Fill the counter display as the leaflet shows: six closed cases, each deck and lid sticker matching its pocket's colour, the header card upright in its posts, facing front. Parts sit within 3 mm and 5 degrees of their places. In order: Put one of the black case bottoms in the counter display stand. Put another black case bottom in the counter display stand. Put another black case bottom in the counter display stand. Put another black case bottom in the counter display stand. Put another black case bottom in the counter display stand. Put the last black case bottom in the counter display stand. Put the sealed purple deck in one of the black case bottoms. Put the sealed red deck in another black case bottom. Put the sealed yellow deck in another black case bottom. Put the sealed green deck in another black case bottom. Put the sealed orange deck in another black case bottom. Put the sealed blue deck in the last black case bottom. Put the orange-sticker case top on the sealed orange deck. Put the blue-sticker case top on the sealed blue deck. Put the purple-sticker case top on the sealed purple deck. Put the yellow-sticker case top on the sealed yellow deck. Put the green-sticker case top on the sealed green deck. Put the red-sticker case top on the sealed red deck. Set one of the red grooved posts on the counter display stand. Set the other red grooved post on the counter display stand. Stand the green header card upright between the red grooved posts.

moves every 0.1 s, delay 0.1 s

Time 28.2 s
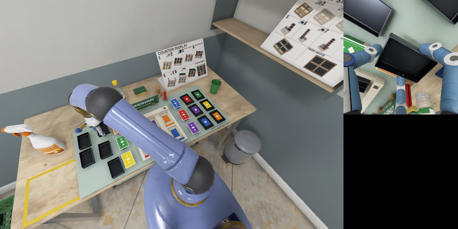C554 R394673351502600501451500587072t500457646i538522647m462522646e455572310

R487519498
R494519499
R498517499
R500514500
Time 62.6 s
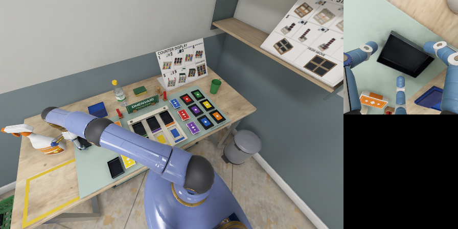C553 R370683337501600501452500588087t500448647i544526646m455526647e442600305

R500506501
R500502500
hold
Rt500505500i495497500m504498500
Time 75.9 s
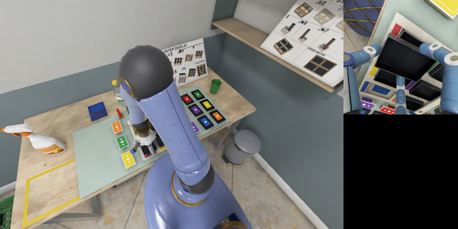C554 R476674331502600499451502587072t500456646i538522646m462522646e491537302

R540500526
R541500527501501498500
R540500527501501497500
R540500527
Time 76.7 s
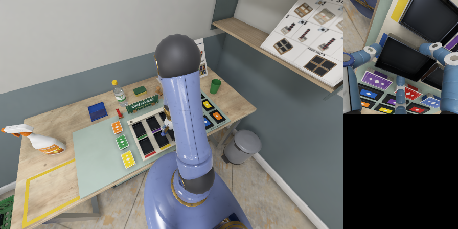C553 R507676351506600499452503588072t500456646i538522646m462522646e505539316

R506512504501500499500
R502508502
hold
R500500500
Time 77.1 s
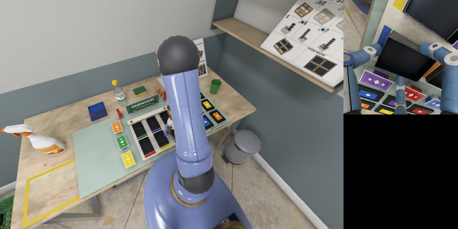C554 R508678352506600500452503588072t500456646i538522646m462522646e505541319

hold
hold
R500501500500502500500
R500502501499503501500
R500503502499502501500
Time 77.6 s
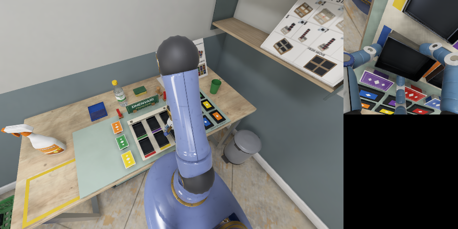C553 R508679352506600500454503589072t500456646i538522646m462522646e505542320

R500503501
R499502500
R500501500
R499501500
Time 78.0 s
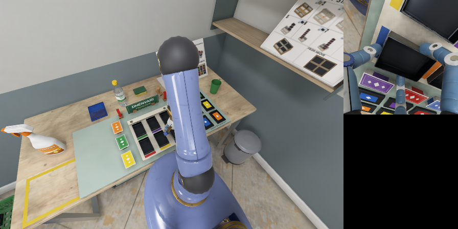C553 R508680352506600499455504589072t500456646i538522646m462522646e505542321

R498501501
R497501501
R497501501
R499501500500500502500
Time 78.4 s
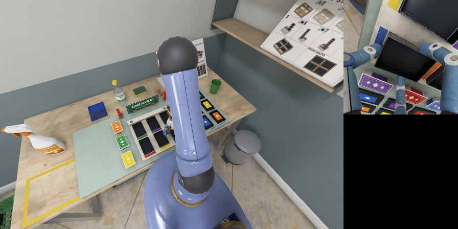C554 R507681352506600499455504589072t500456646i538522646m462522646e504543322

R501501500501500504500
R502502500501500504500
R502503500500500504500
R502503499500500503500
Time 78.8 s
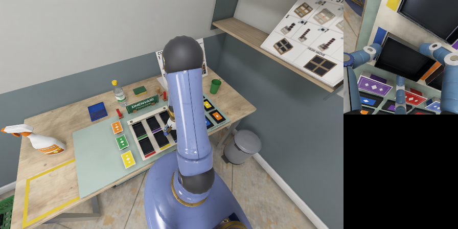C553 R508682352500600500455500589072t500455646i538521646m462522646e510543324

R502502499t500502500i497499500m504499500
Rt500501500i499500500m501499500
Rt500499500i501500500m499500500
Rt500498500i501500500m498500500
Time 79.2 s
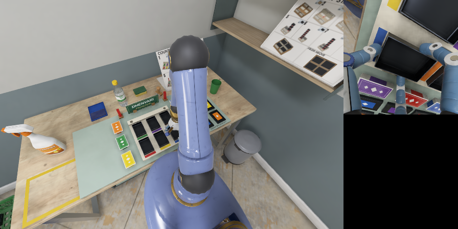C554 R508682352499600500455500589075t500454646i540522646m461522646e511543324

Rt500498500i501501500m498501500
Rt500497500i502502500m497501500
Rt500496500i504503500m494503500
Rt500496500i504503500m494504500
Rm494504501
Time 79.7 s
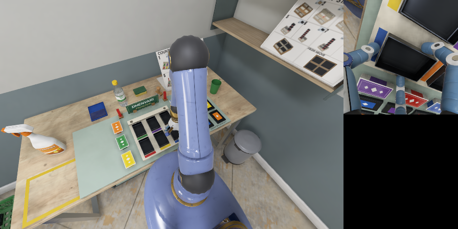C553 R508682352499600500455500589084t500450646i543525646m457524646e511543324

hold
Rm496503501
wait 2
R501493500m498502500
R502485500t500503500i497499500m501500500
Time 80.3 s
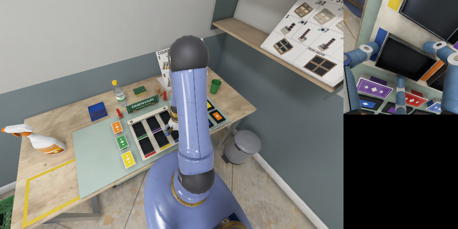C554 R508681352499600500455500589088t500449646i544525646m453527647e511542323

R506486501t500504500i496498500m504498500
R513492503
R525497506m504497500
R534499507500499500500t500502500i498499500m502499500
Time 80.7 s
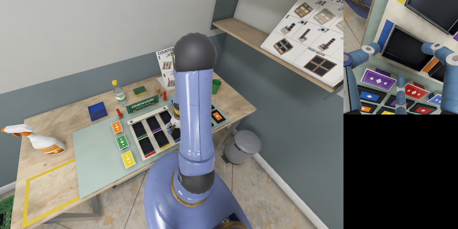C554 R515677353499600500455500589080t500453646i541523646m457525647e516540320

R540500507501498499500t500505500i494497500m505497500
R543500508t500501500i499499500m501499500
R539500508500499499500t500499500i501501500m501499500
R532501506
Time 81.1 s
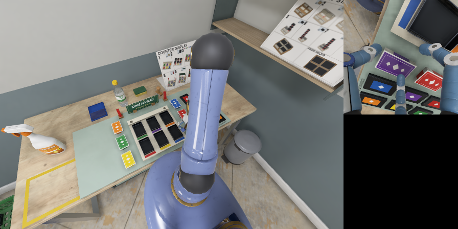C554 R534677357500600500452500588075t500455646i539523646m460523647e525541321

R520503504i502501500
R510506502
hold
hold
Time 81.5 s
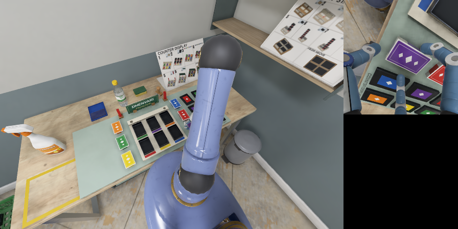C554 R538679358500600500452500588076t500454646i540523646m460523647e529543323

hold
R500500500
R500501500
R501507500501501500500
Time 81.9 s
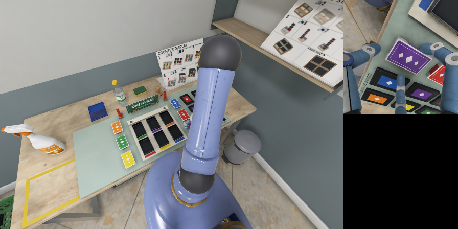C554 R538679358500600500453500588076t500454646i540523646m460523647e529543324

R502513500501503500500
R501514500
R500512501
R500507500
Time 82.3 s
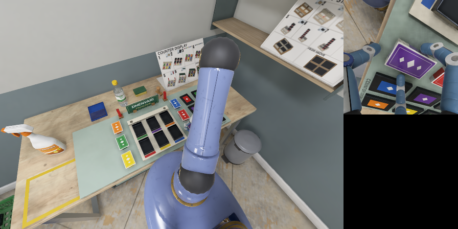C554 R539685358500600501455499589076t500454646i540523646m460523647e530546328

hold
hold
Rt500503500i498499500m503499500
Rt500508500i493496500m507496500
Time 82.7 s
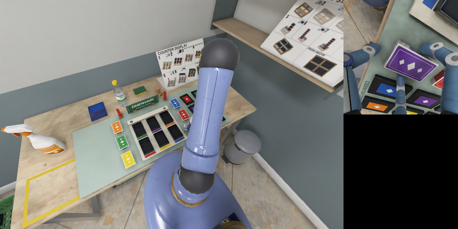C554 R539685358500600501455499589076t500454646i540523646m460523647e531546328

Rt500512500i490494500m510494500
Rt500511500i490494500m511494500
Rt500499500i499499500m502499499
Rt500499499i495498498m505498498
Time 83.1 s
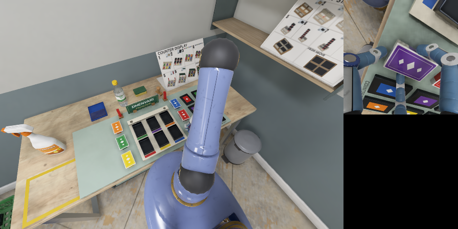C554 R539685358500600501455499589061t500464646i535519647m465519647e531546328

Rt500500499i492497498m508497497
Rt500503499i492497498
Rt500505499i490496498m510496498
Rt500504500
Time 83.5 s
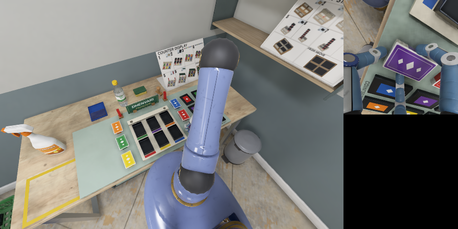C554 R539685358500600501455499589056t500467645i534517646m466517646e531547328

hold
hold
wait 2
R500498500
R500495500
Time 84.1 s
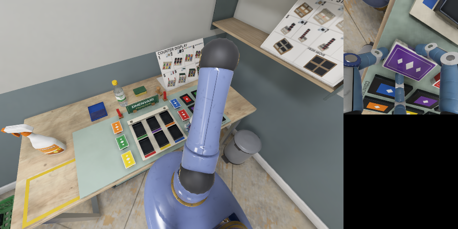C554 R539684358500600501455499589055t500468645i534516646m466516646e531546328

R498488500
R495480501
R489478501
R483481502
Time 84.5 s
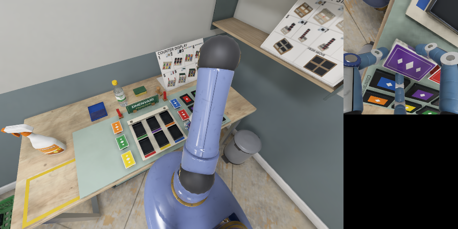C553 R536677358500600501455499589055t500468645i534516646m466516646e527542323

R472489504
R463496505
R457499506499499500500
R454499506
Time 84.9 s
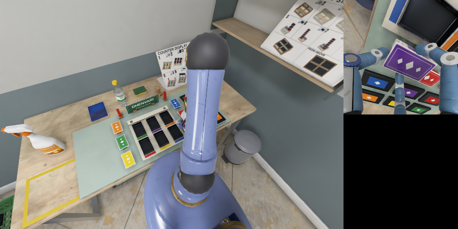C554 R518674360501600500454500589055t500468645i534516646m466516646e518540321

R453499506
R452500506501499501500
R452500506i490498498
R453500505500499500500
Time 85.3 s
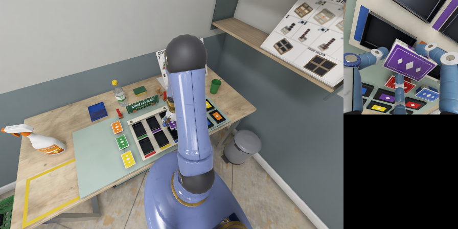C554 R500674363500600501453499588055t500468645i534516646m466516646e506542321

R452500506
R454499506
R460499505500499501500
R468500504
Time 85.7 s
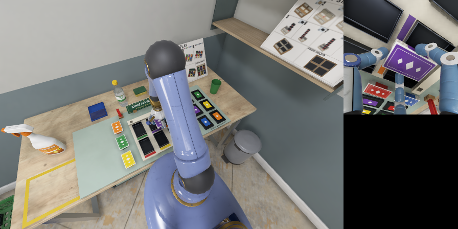C554 R480674365501600501452500588055t500468645i534516646m466516646e495545321

R480503502
R490506501
R496504501
hold
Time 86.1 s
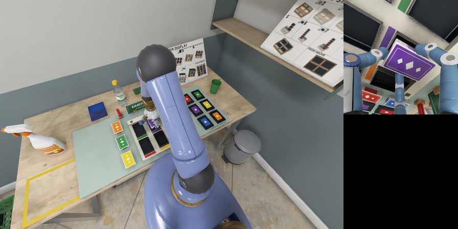C554 R473676366500600501452500588055t500468645i534516646m466516646e492547322

hold
hold
R500502500
R501504500
R501505499
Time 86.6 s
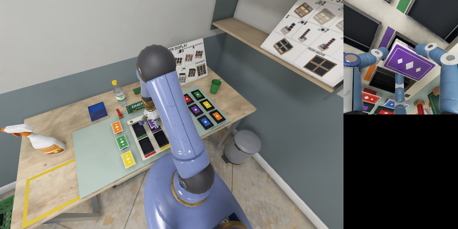C554 R474677366500600501452499588055t500468645i534516646m466516646e492548323

R500504499
R500503500
R500503500i493499499m507499499
Ri498500500m503500500
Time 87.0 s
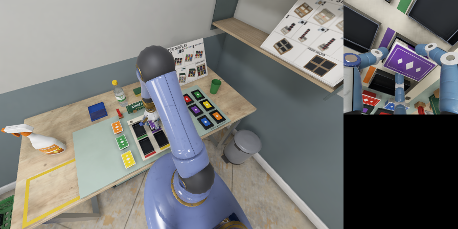C554 R474679366500600501452499588056t500468645i534516646m466516646e491549324

Rt500499500i501500500m500501500
R500501500500499500500t500498500i501501500m499501500
Rt500497500i502501500m499501500
Rt500497500i503502500m498501499
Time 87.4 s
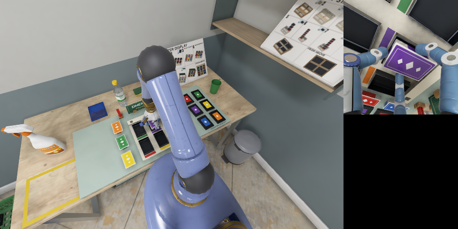C554 R474679366500600501451499587059t500466646i535517646m464517647e492549324

Rt500492501i506504501m496503500
R500500500t500490501i509507501m495505500
Rt500491501i507507501m497504501
Ri501503500m499503500
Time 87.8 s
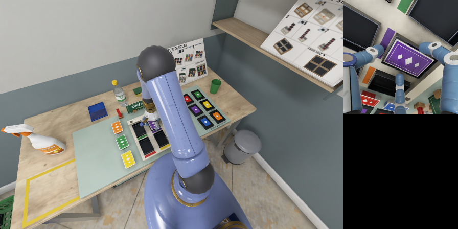C554 R474679366500600501451499587075t500456647i542522647m460521647e492549324

hold
hold
R502495500t500499500i499500500
R506490502
R516493506
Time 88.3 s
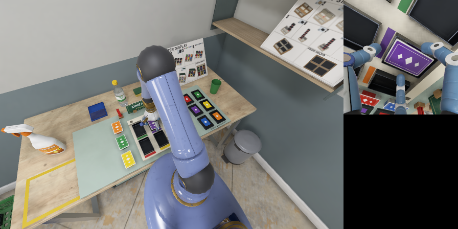C553 R475677366500600501451499587076t500454647i541523647m460523646e493547323

R527498510
R538499514
R546499516e521499509
R549500517500501500500
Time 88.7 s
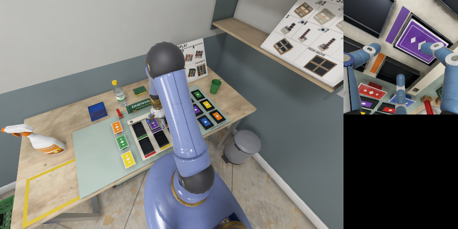C554 R488676371500600501451499587076t500454647i541523647m460523646e501547326

R549500517
R550500518
R550500517
R543500515
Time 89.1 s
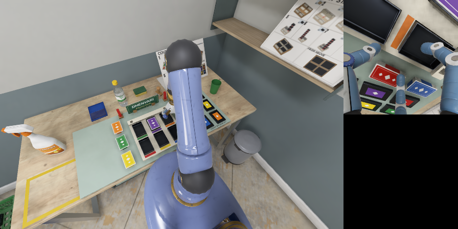C554 R513677380500600500452500588076t500454647i541523647m460523646e513548331

R535501512
R523503508
R512506505501500500500
R505504502
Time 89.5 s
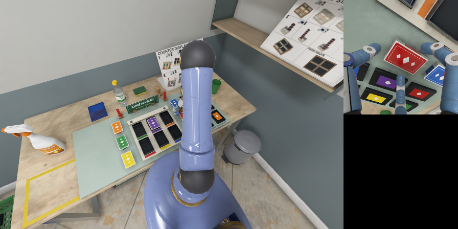C554 R524678383500600500452500588076t500454647i541523647m460523646e519551334

hold
hold
hold
R500504500500502499500
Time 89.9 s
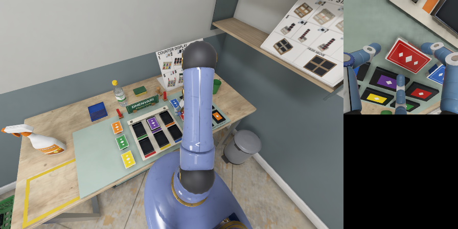C554 R525678384500600501452499588076t500454647i541523647m460523646e520551334

R501508500500504499500
R501510500500504500500
R500511500
R500510500500501500500
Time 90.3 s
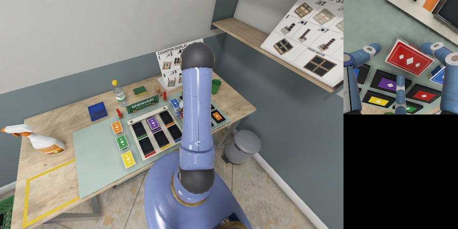C554 R525683384500600501456499590076t500454647i541523647m460523646e519553337

R500508500
R500504500
R500501500
hold
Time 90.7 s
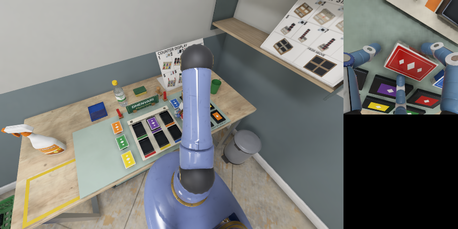C554 R525685384501600501457499590076t500454647i541523647m460523646e519555338

Rt500506500i495497500m505497500
Rt500511500i490494500m510495500
Rt500512500i489494500m510494500
Rt500510500i490494500m506497500
Rt500500499i497499499m503499499
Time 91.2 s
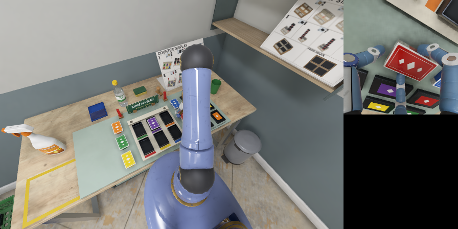C554 R525685384501600501457499590060t500465647i534519647m466519647e519555338

Rt500501498i493497497m508497497
Ri493497497
Rm508497498
hold
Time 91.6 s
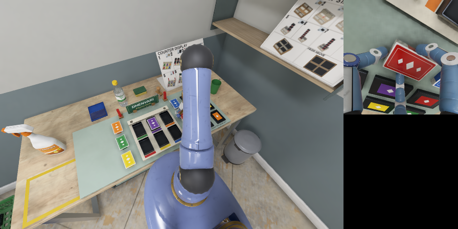C554 R525685384501600501457500590057t500467645i534517646m466517646e519555338

hold
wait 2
R500498500
R500495499
R499487498
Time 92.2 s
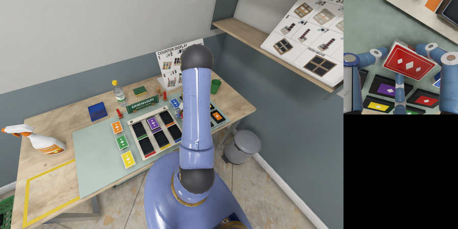C554 R525684383501600501457500590056t500467645i534516646m466517646e519554337

R497479497
R492479492
R486483486
R477489479
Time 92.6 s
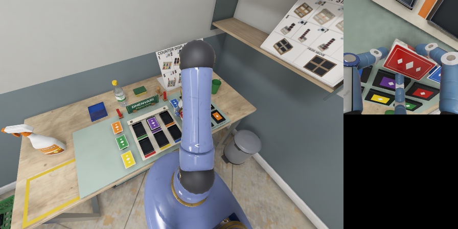C554 R521676380501600501457499590056t500467645i534516646m466517646e517548331

R470495472500499500500
R467499467
R465500466499499500500
R464499465
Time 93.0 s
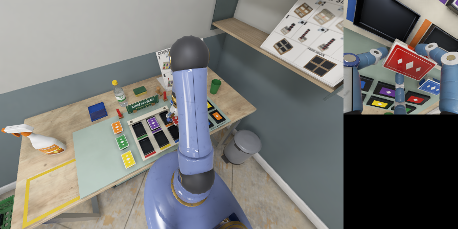C554 R507675366501600501456499590056t500467645i534516646m466517646e509543323

R464499465499499500500
R464499465
R465500466
R464500465500499500500
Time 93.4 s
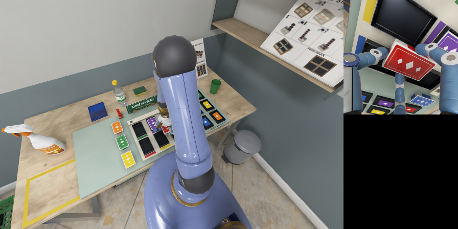C554 R490675351501600501455499589056t500467645i534516646m466517646e500539315

R464499466
R464499465
R466500466499499501500
R470500471
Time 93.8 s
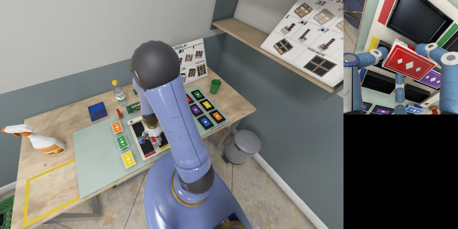C553 R474675335501600501454499589056t500467645i534516646m466517646e492538306

R475500476
R484502484
R492505492
R497504497
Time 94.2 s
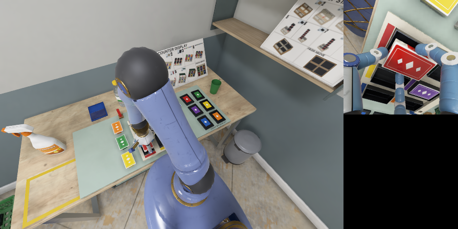C553 R466676328500600501453499588056t500467645i534516646m466517646e487539302

R499501500500499500500
hold
hold
R500502499501500501500
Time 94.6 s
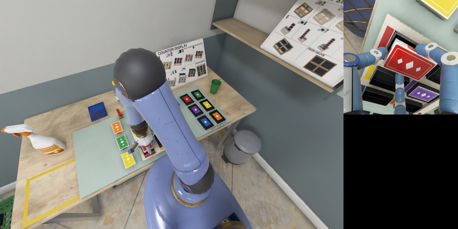C554 R466676328500600501453499588056t500467645i534516646m466517646e487539302

R500505499502500501500
R500505500
R500505500
R500504500
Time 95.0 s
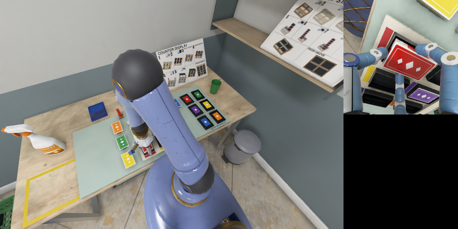C554 R466679328500600503453497588056t500467645i534516646m466517646e485540303

R500502500
R500501500t500497501i496501500m504500500
Rt500491501i501504500m498504500
Rt500488502i505506501m495506501
